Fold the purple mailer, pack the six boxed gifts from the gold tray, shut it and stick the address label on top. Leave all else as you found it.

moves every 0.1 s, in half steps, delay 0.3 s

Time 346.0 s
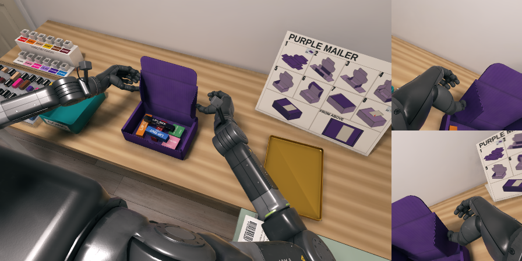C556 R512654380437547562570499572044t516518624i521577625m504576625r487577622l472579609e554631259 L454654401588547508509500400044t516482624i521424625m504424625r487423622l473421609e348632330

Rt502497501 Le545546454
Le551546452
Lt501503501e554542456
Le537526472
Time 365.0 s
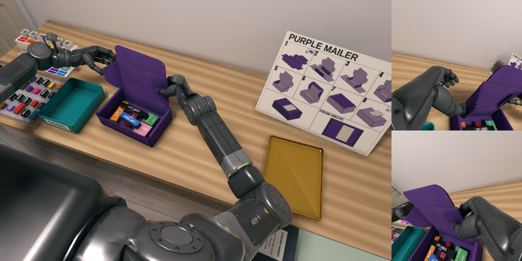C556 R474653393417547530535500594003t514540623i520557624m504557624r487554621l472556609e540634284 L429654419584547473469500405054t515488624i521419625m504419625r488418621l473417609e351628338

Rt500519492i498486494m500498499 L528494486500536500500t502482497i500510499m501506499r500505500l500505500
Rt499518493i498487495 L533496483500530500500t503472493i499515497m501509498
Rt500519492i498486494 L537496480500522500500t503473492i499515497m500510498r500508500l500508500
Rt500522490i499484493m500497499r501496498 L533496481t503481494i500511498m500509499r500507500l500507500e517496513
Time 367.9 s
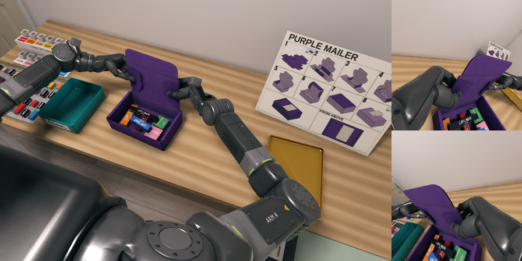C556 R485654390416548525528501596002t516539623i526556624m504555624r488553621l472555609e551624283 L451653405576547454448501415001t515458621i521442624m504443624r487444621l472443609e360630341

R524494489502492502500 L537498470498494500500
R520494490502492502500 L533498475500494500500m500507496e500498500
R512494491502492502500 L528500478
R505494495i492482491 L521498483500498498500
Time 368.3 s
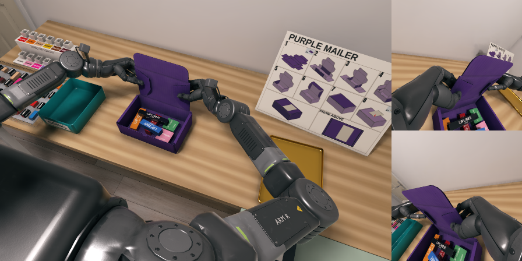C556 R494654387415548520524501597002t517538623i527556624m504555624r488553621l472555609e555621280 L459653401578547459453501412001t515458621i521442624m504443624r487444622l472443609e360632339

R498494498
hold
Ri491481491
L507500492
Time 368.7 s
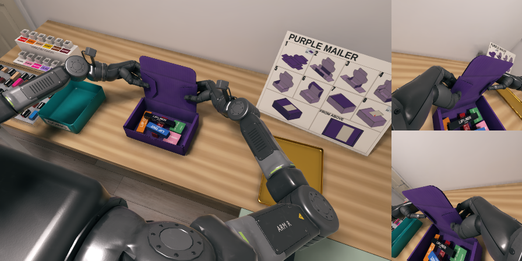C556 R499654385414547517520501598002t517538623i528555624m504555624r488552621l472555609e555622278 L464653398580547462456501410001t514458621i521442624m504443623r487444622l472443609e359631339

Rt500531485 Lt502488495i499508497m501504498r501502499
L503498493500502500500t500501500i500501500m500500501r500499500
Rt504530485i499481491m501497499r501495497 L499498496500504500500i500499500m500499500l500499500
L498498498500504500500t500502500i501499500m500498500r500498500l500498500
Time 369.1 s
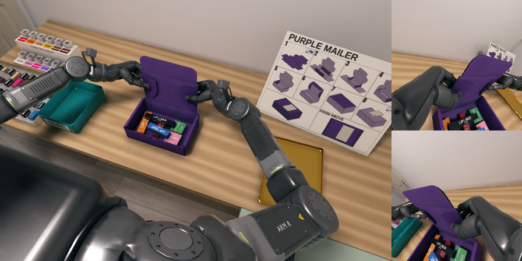C556 R499653386414547517520500598002t515539623i522556624m504555624r488553621l472555609e555622278 L464653398580547462456501410001t515458621i521442624m504443623r487444621l472443609e359631339

L492498500t500499500m500499500r500499500l500499500
Ri503483493r500495498 L478496505500498500500t500500499m500499500r500498500l500498500
L462496512499494504500t500507501i500495500m500494500r500492500l500493500
L447494521498492511500t500517501i499486500m500489500r500489500l500484500
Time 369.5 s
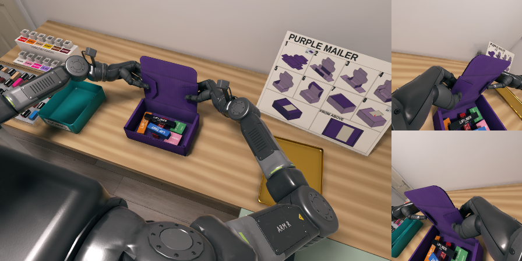C556 R498653386413547517519500598002t513539623i516556624m504556624r488553621l472555609e555623278 L464653398579547460454501411005t515461621i521440624m504441624r487443621l472442609e360631339

Rt504529486i502481492 L442490525497494517500t500513502i499491500m500493501l500492500
L444482524499496523500t500512502i500490501m500491501r500490500l501490500
L453472520502500528500t500504501i500497501m500496501r500494500
L464462514503502534500t500508501i500492501m500491501r500491500l500490500
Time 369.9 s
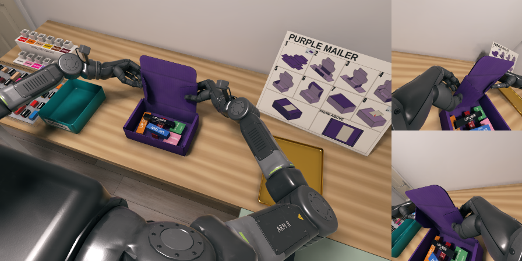C556 R498653386413547517519500598002t514540623i518557625m505556624r488553621l472555609e555623278 L457653400578549462457498410018t515468622i521434625m504435624r487436621l472434610e355629339

L477468509504502528500t500512500i500489500m500488500r500488500l500489500
L488482502503502514500t501516500i500484500m500484500r500486500l500485499
Lt501515500i500486500m500485500r500485500l500487498
L500496498500500500500i500493500
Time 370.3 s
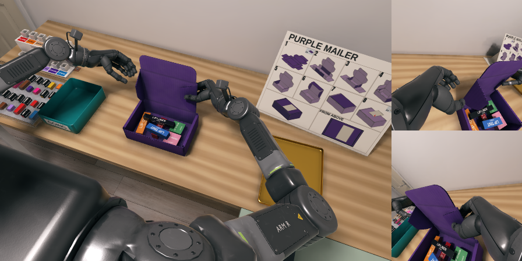C556 R498653386413547517519500598002t514540623i518557625m505556624r487553621l472555609e554623278 L446648405567564463459490409039t514479624i521424626m504427625r487426622l473424610e349619344

Lt500505500l500497499
hold
L503510485500502508500t500505500i500495500m500495500r500495500l500495498
L510530461500504520500t500507500i500493500m500494500r500494500l500494497
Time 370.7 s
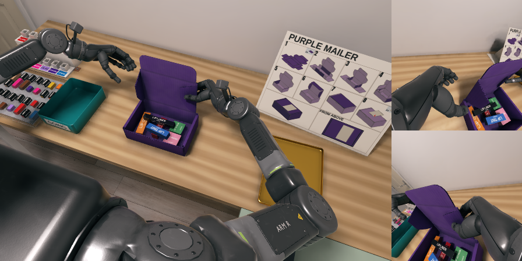C556 R498653386413547517519500598002t514540623i518557625m505556624r487553621l472555609e554623278 L444647405563569463460488409073t515497624i521408626m504409626r487409622l472407608e348617345

Ri502480491m500495498 L515544446499506527500t500505500i500495500l500496498
L519552445498506527500t500508499i500493499m500492499r500492500l500494497
L525558456498504521500
Rt501522490i497484492m500498499r501496498 L534566468500502510500m500495500l499494497
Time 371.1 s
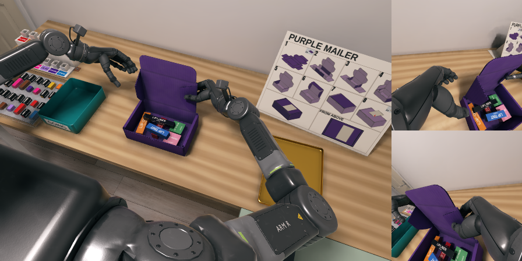C556 R498653386413547517519500598002t514540623i518557625m505556624r487553621l472555609e555623278 L445650402557573462459485410083t515502624i521404626m504404626r487404622l472403606e349616345

Rt500521491i496484493 L530566479t500500501i500500501m500499500r501500500l500498499
Rt500520492i497485494m500499500 L518554486e518518496
Ri500485494 L506534491t500496501i500504501r500505500l500503502
Rr500497499 L498518492t500490502i500505501m500502500
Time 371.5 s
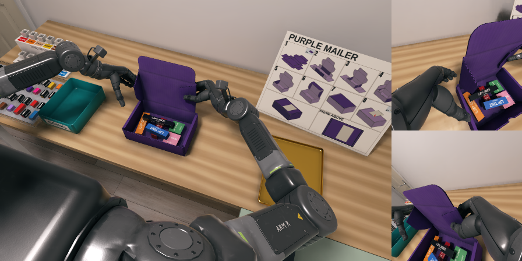C556 R497653386413547517519500598002t516539623i523557625m504556624r488553621l472555609e554623278 L450663393545580460459478411096t515510623i521397625m504397625r487396622l472398604e353620346

R501496496t500510496i500492497m500499499r500498499 L496514491t500498500i500498499m500503500r500501500l500501501
R505496495t500500499i499500500m500500499r501500500 L496520491t500497499i500493498m500505500r500503500l500502501
R509496494t500499500i499501500m500501500r500501500l500501500 L496520493t499500499i500492498m500501500
R511496492500502500500t500499500i500502500m500502500r500502500l500502500 Lt497484502i500503501m500504501l500502501
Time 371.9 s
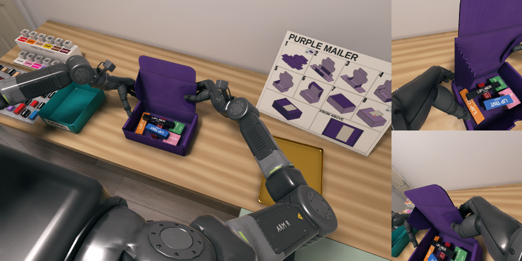C556 R498653386413547517519500598003t515539624i520557625m504556625r488553621l472555609e554623278 L453672390545580459459478411091t515506625i521403627m504397625r487400622l472400605e355623344

R516498490500504500500 Lt496468502i500515503m500508501
R526498486500506498500m500502500r500501500l500502500 Lt496464500i500517503m500510500
R539496484497508496500t500495499i500505499m500505500r500508500l500507500 Lt496467500
R553496481492508493500t500488499i500512499m500512500r500516500l500514500 Lt495471499i500507500r500503500l500502501
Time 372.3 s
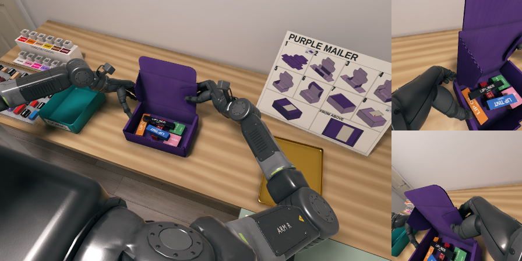C556 R499653385413547517520500598007t515536624i519559625m504557625r488554621l472556609e555623277 L452674390545579459459477411092t521506624i521398626m504401625r487403622l472403606e355624344

R562490483487506488500t500493500i500507500m500505501r500509500l500507500 Lt495477500i500506500m501500500r500504500l500503501
R558482486482504483500t500492501i501508501m500508501r500509500l501509500e538442494 Lt495483500i500503499m501499500r500504500
R547472488479500478500t500496501l501506500e534434505 Lt494486500i500501499m500498500r500503500l500502501
R533462491480498474500t500491501i501508500m500510500r500509500l500511500e527436513 Lt494489500i500499499m500498500
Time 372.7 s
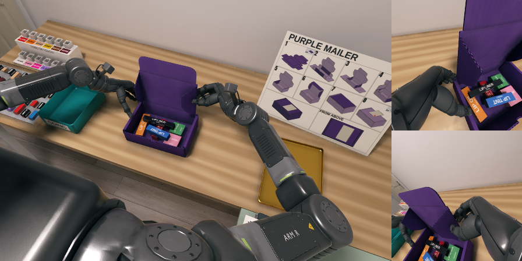C556 R505653382415549520524501597013t515533624i520562625m504561624r488559621l472561610e559619273 L451674389545579458459476412078t521501625i521407628m504409625r487403622l472403606e355623344

R515450495487498468500t500496500i500503500m500504500r500504500l500505500 Lt494490501r500502500l500502501
R502442498497500466500t500492500i500507500m500508500r500507500l500507499 Lt494491501i500499500r500502500
R490434500505502464500t500497500i500502500m500502500r500502500l500502499 Lt494499500i500497499m500496500r500495500l500496498
R484434501507502464500t500492500i500508500m500508500r500507500l500507500 Lt493499500
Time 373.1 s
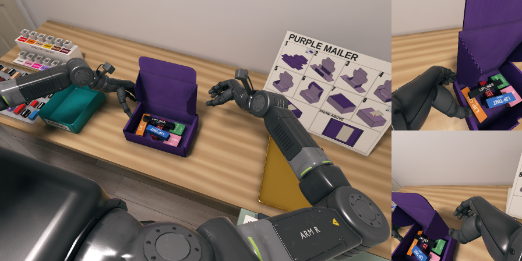C556 R517648379425565514527510596035t515523624i521573625m504572626r488572621l473574610e566607273 L452674390544579458459476412081t521503624i521407626m504408625r488408622l472406608e355623344

R480430504507502464500t500498500i500502500m500501500r500502500l500502500 Lt492498501
R480430504507502464500i501500500 Lt491497501i500499500
R477436505507502466500t500505500i500495500m500495500r500495500l500496500 Lt490496501
R469444509509502465500i500495500m500495500l500496500 Lt489495500
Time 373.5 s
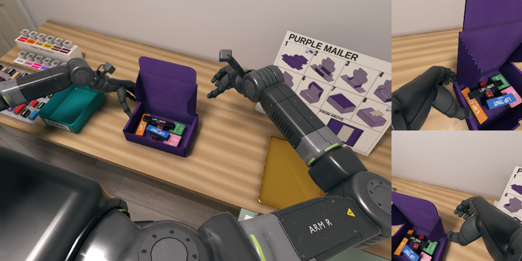C556 R517635379445582516530502595048t515516625i521579625m504578626r488578621l472580609e569597275 L452674390545579458459476412086t521505624i521405625m504405625r488405622l473406607e355624344

R454456516509504465500t500501500i500498500m500499500r500496500l500496500 Lt488494500
R437470523509508465500t501507499i500496499m500498499e463484577 Lt488493500
R425480530509510465500t500501500i500497500m500498500r500498500l500498500
R417484534509510465500t500504500m500498500 Lt488492500
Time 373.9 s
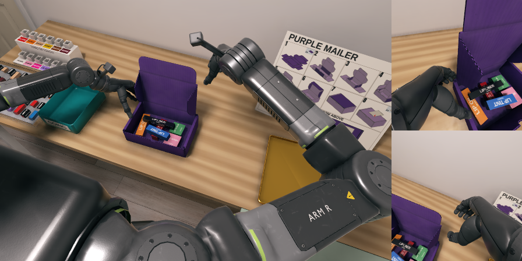C556 R513623380468592522530488594045t515517624i521577626m504576626r488577621l472579609e567592283 L452674390545579458459477412088t519506624i521404625m504404625r488403622l473406607e355624344

R417488534509510467500t501509499i500495500m500496500r500498500l500498500
R417490534509510467500t500501500i500499500m500499500e417486589 Lt488491500
R436492526507508474500m500499500e429484568 Lt488490500
R470494511503504487500
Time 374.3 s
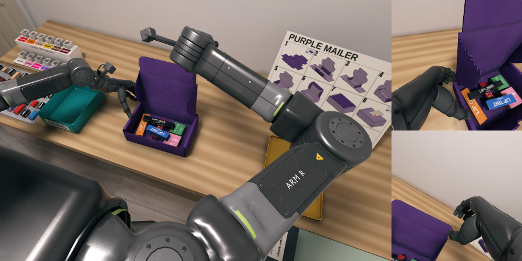C556 R499618387494595530532473591039t515520624i521574625m504574625r488574621l473576609e556590301 L452674390545579458459476412087t517506624i521404625m504404625r488403622l473406607e355624344

Lt488489500
Rt500499500 Lt487489500
hold
Lt488488500
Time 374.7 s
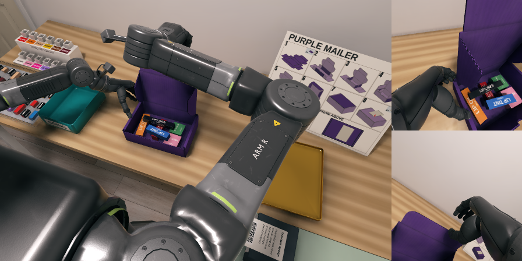C556 R487616392513593535531463588035t515522624i521572625m504573625r488573621l473575609e542587314 L452674390545579458459476412087t517505624i521404625m504404625r488403622l473406607e355624344

L497514496t488488500
R500500500 Lt488487500
R500500500
hold
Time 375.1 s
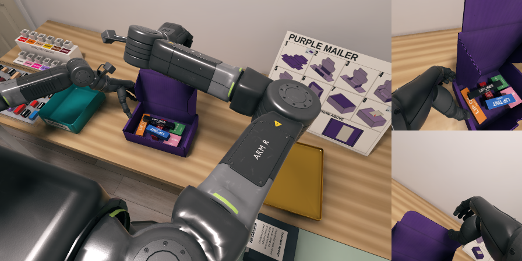C556 R487616392513593535531463588036t515521624i521572625m504573625r488573621l473575609e542587314 L452674390545579458460476412087t516505624i521404625m504404625r488403622l473406607e355624344

Lt487486500
hold
R500502498t500502500i500497500m500497500r500498500l500497500 Lt487485500
R499522494500498500500t500505500m500499500
R498542492500496500500t500501500i500498500m500498500l500498500
R501550494t500505499i500497499m500498499r500499500 Lt487484500
R501544496t500499500i499500500m500499500
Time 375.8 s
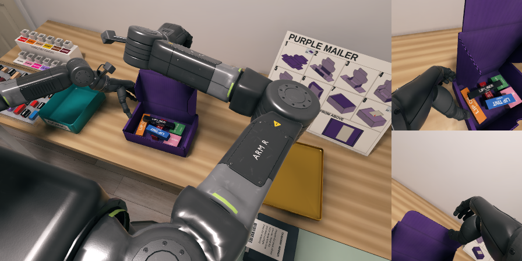C556 R487617392513593535531463588034t515522624i521571625m504571625r488572621l473574609e542588314 L452674390545579458460476412086t516505624i521404625m504404625r488403622l473405607e355624344

R502528498i500501500
Ri500501501 Lt487483501
hold
Rt500502500i500498500m500497500r500498500l500497500
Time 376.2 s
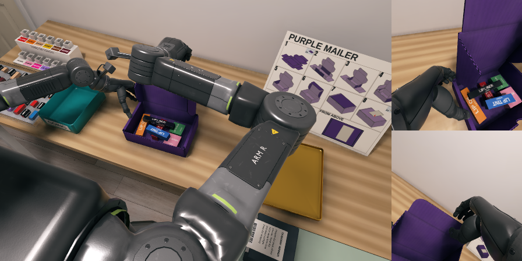C556 R486627391512593535529463588029t515525624i521569625m504570625r488571621l473573609e543593313 L452674389545579458460476412086t515505624i521404625m504404625r488403622l473405607e355624344

Rt500504500i500494500m500495500r500496500l500495500 Lt487483500
Ri500494500m500495500r500496500l500495500
Rt500504500i500494500m500495500r500496500l500495500 Lt487483500
Rt500503500i500494500m500495500r500496500l500495500
Rt500503500i500494500m500495500r500496500l500495500 Lt487482499
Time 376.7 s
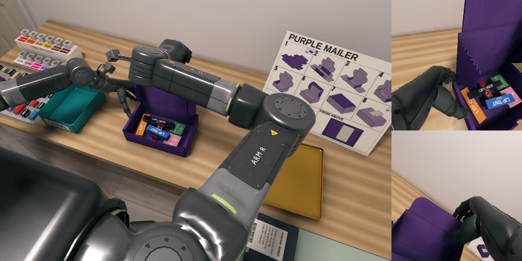C556 R486627391512593535529463588027t515526624i521568626m504568625r488569621l472570609e543594313 L452673389545579458460476412085t515504625i521404625m504404625r488403622l473405607e355624344

Rt500503500i500494500m500495500r500496500l500495500
Rt500504500i500494500m500495500r500496500l500495500
Rt500504500i500494500m500495500r500496500l500495500
Rt500504500i500493499m500495500r500496500l500495500
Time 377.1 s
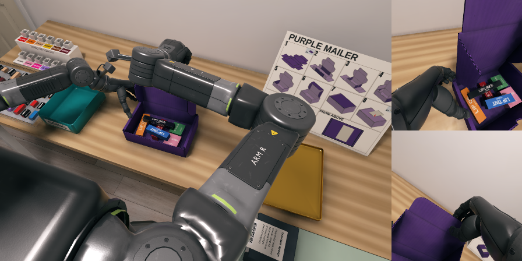C556 R486627391512593535529463588016t515530624i521560626m504561625r488564621l472564609e543594312 L452673389545579458460476412085t515504624i521404625m504404625r488403622l473405607e355624344

Rt500504500i500495499m500495500r500496500l500495500
Rt500504500m500495499r500496500l500495500 Lt486481500
R499500496502500500500t500505498i500497499m500499499r500493500l500499500
R496504480513500495500t502518493i499490496m500497498r500491500l501498499e505504495
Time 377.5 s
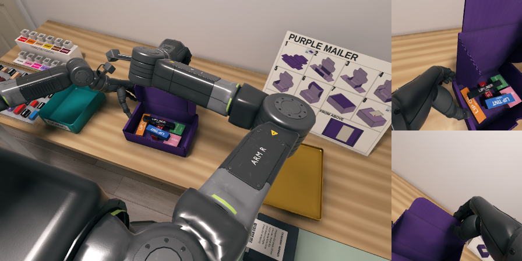C556 R486627391512593535529463588006t515534624i521553626m504556625r488559621l472558609e543594312 L452673389545579458460476412085t515504624i521404625m504404625r488403622l473404607e355624344

R491508469527500490500t504530485i498484492m500494496l501497499
R493514475532500489500t504532484i498482491m500493496r501495498l501497499 Lt487481500
R498520490534500489500m501493496r501493497 Lt487481500
R500530500534500489500l501497499
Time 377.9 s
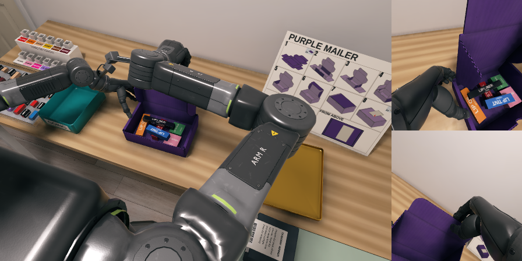C556 R486627389513591539529459587001t515536624i521551625m504552625r488553622l472556610e543594312 L452673389545579458460476412085t515504624i521404625m504404625r488403622l473404607e355624344

R502538502534500489500i497482491r501494497e489536494
R502546502534500489500t504530485l501497499e487538495
R503552504534500489500e479542496 Lt488483499
R503552504532502489500
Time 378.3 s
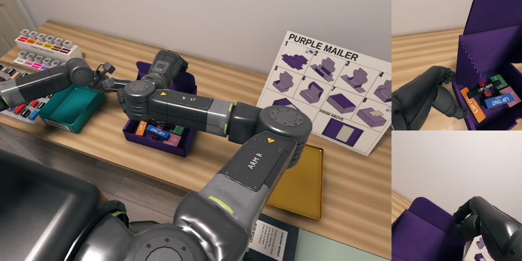C556 R485628387520577561524436573000t516538623i522550625m505552624r487552623l472557610e543600310 L452673389545579458460476412084t515502625i521404625m504404625r488403622l473404607e355624344

R502550502532502489500
R502550502532500489500r501496498
R502548502532500489500 Lt489483500
R502534502519500494500
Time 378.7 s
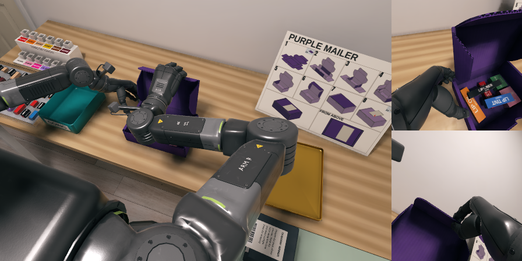C556 R485634387526556579517417553000t516539623i521551625m505551624r488551622l473554609e540607309 L452673389545579458460476412084t515502624i521404625m504404625r488403622l473404607e355624344

Rt502524490i499486494m500495498r500498499
R500504498494500501500t501509497i500495498m500498499r500499500
R498496490490500502500t500499500i499500500m500501500r500501500l500501500
R495490487490500502500i499501500r500501500l500502500e509486502
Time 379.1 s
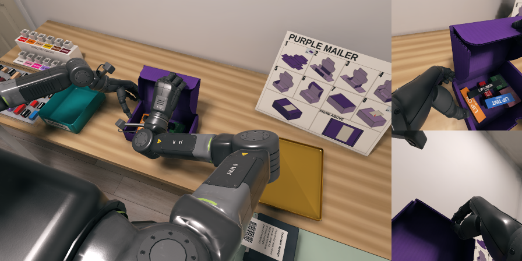C556 R485640388529535589511406533000t516538623i521551625m505552624r488551621l473554609e535615308 L452673389545579458460476412084t515503624i521404625m504404625r488403622l473404607e355624344

R497484486490500502500t500501499i499500500m500499500l500501500
R496472482481500506500t500501500i500500499m500501500l500501500 Lt490483501
R492462473471500510500t500498500i500503500m500503500r500503500l500503500
R488458472468500513500t500491500i500514500m500509500r500511500l500507500
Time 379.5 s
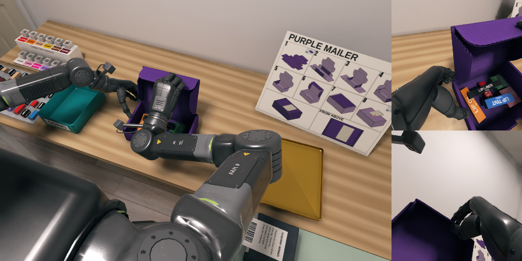C556 R485639385529538588512408537002t516536624i521552626m505553624r488552622l473554609e536614308 L452673389545579458459476412084t515503624i521404625m504404625r488403622l473404607e355623344

R484462475466498515500t499495500i500509500m499506501r500508500l499506500e513472505
R484472483469494519500t499493500i500510499m499509501r500508500l500508501
R490482492472490520500i500503500m499505501r500505500l499506501 Lt490482500
R492488500472490524500t500492501i500507501m500510501r500509500l500510500
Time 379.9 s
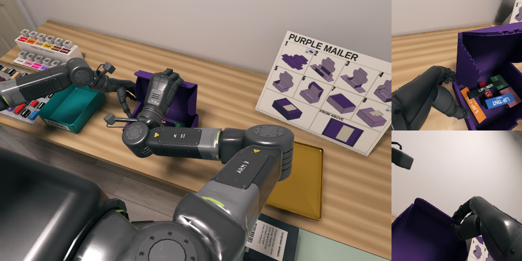C556 R483632380526555579517417552008t516534624i521556625m505556624r488556622l473558609e541609308 L452673389545579458459476412085t515503625i521404625m504404625r488403622l473404607e355623344

R490490502474488524500t500496501i500503501m500504501r500505500l499505500
R491492504474488524500t500492500i500507500m500508500r500508500l500509500
R491492506472490524500t500498500i500501500m500502500r500502500l500502500e516476497 Lt490482500
R492492510472492522500t500493500i500506500m500507500r500507500l500507500
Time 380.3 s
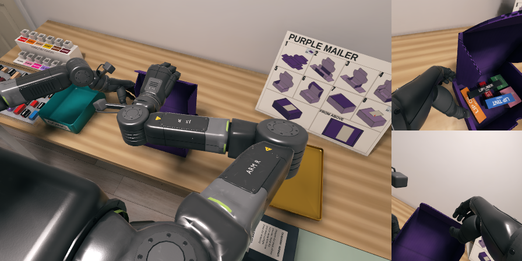C556 R479629377512575566525434571024t515527624i521566625m504565625r488565622l473567609e544605307 L452673389545579458459476412085t515503625i521404625m504404625r488403622l473404607e355624344

R491492516472494522500t500498500i500502500m500502500r500502500l500502500 Lt491483500
R492492520470496521500t500493500i500507500m500507500r500507500l500507500
R493490524467498519500t500498500i500502500m500501500r500502500l500501500
R494490528467498517500t500493500i500507500m500506500r500507500l500506500
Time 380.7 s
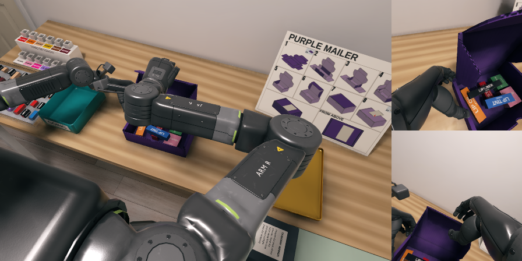C556 R476628377494587549528454584036t515521624i521571626m504572625r488572622l473574609e547601306 L452673389545579458459476412085t515503624i521404625m504404625r488403622l473404607e355623344

R496492529467498517500t500498500i500502500m500502500r500502500l500502500e486474521
R498494529467498517500t500493500i500507500m500507500r500507500l500505500e484474522
R498496529467500517500t500490500i500510500m500511500r500510500l500510499
R498500529466500515500t500490500i500511500m500511500r500511500l500511499
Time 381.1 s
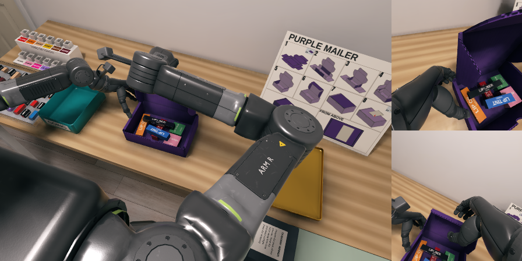C556 R474626381480594527531480593046t515515624i521577626m504576625r488577622l473579609e546597309 L452673389545579458459476412085t516503624i521404625m504404625r488403622l473404607e355623344

R499504527464500514500
R502508528464500514500
R502510528466500513500m500501500
R504512528466500511500
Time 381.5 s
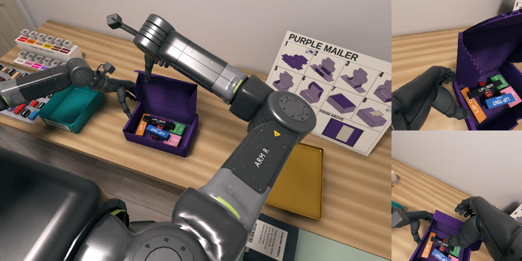C556 R472626387469595503532507595067t515505624i521587626m504588626r487588622l472591609e542593314 L452673389545579458459476412085t516503624i521404625m504404625r488403622l473404607e355623344

R503512526468500511500
R503508516481500506500
R503502504494500501500 Lt490482501
Lt490482501
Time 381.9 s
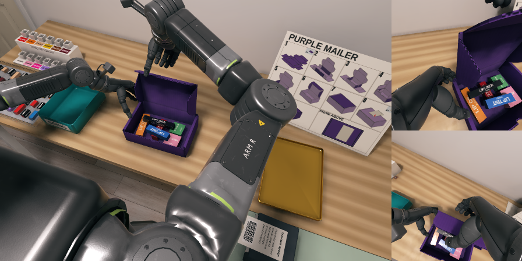C556 R472628392460589478529535589073t515503624i521590626m504590625r487591622l473591609e533591320 L452674389545579458459476412085t516504624i521404625m504404625r488403622l473404607e355623344

hold
R502500500
hold
R502500502
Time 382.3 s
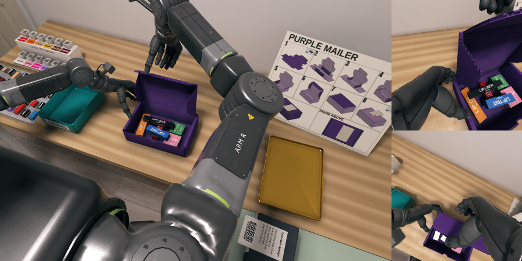C556 R472629393458585469528544585073t515503624i521590626m504590625r487591622l473591609e529591322 L452674390545579458459476412085t516504624i521404625m504404625r488403622l473404607e355624344

hold
hold
hold
R508516507495500503500t501502500i500501500r500499500l499501500 Lt489482500
R513530514489500504500t501507501i500499500m500498500r500498500l499500500
